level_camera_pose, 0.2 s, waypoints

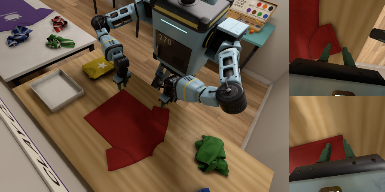R -73 794 703, 1 100 1, 68 -1 73, 36. L 208 792 575, 0 100 1, 68 -1 73, 36. Base. Camera 844, 8 78 62, 100 -10 0
R482699426501600501568499573036 L552698394500600501568499573036 B500500500

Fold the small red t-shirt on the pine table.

R482704425500600501568499573036 L553703391500600501568499573036 B499500500
